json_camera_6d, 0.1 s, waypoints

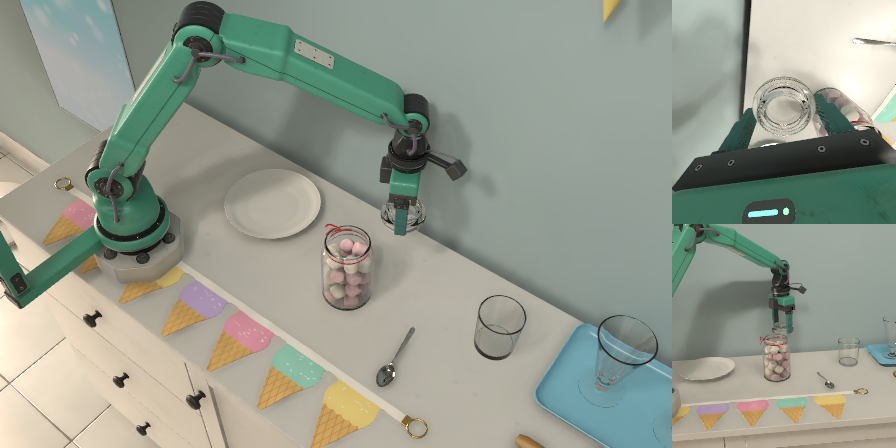R 122 -24 1260, 1 67 74, -19 73 -65, 80. Camera 1066, 0 -67 -74
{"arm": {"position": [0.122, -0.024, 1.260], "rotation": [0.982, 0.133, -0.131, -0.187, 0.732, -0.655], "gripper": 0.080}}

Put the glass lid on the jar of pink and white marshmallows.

{"arm": {"position": [0.097, -0.040, 1.209], "rotation": [0.938, 0.258, -0.231, -0.346, 0.698, -0.627], "gripper": 0.070}}
